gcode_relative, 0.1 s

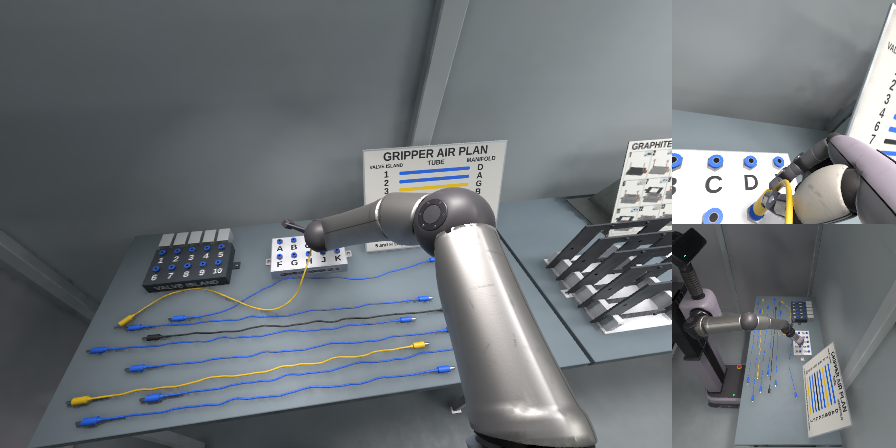R 631 -26 92, 22 26 -94, 77 -64 0, 0, tips 12 33 104, 14 47 105, 6 37 58, -8 34 52. Base. Camera 132 -10 676, 69 -7 -72, -11 -99 0

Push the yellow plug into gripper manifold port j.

G91 G1 X-0.1 Y0.0 Z-1.9 A0.0 B0.0 C0.0 S0.2
M100 (middle) 0.0 0.1 -1.7
M100 (ring) 0.0 0.0 -1.6
